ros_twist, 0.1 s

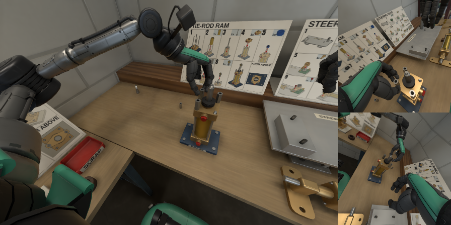R 441 -183 1121, 1 0 -100, 34 94 1, 26, tips 14 26 124, 24 67 125, 6 67 125, -10 40 66, -21 39 59. L 468 78 1047, -19 -29 -94, -83 56 -1, 16, tips 15 -31 124, 24 -63 125, 6 -63 125, -10 -40 60, -21 -39 54. Base. Head 24 36. Camera 153 36 1257, 63 33 -71, 40 -91 -7

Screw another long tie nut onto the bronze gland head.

right_twist: {linear: {x: 0.000, y: 0.000, z: 0.000}, angular: {x: 0.00, y: 0.00, z: 0.00}}
right_gripper: {position: 0.026}
right_thumb: {thumb_x: 0.000, thumb_y: 0.000, thumb_z: 0.000}
right_index: {index_x: 0.000, index_y: 0.000, index_z: 0.000}
right_middle: {middle_x: 0.000, middle_y: 0.000, middle_z: 0.000}
right_ring: {ring_x: 0.000, ring_y: 0.000, ring_z: 0.000}
right_little: {little_x: 0.000, little_y: 0.000, little_z: 0.000}
left_twist: {linear: {x: -0.016, y: -0.001, z: 0.004}, angular: {x: -0.03, y: 0.01, z: 1.81}}
left_gripper: {position: 0.017}
left_thumb: {thumb_x: 0.000, thumb_y: 0.000, thumb_z: 0.000}
left_index: {index_x: 0.000, index_y: 0.000, index_z: 0.000}
left_middle: {middle_x: 0.000, middle_y: 0.000, middle_z: 0.000}
left_ring: {ring_x: 0.000, ring_y: 0.001, ring_z: 0.013}
left_little: {little_x: -0.006, little_y: 0.001, little_z: 0.011}
cmd_vel: {linear: {x: 0.000, y: 0.000}, angular: {z: 0.00}}
head: {pan: 0.00, tilt: 0.00}
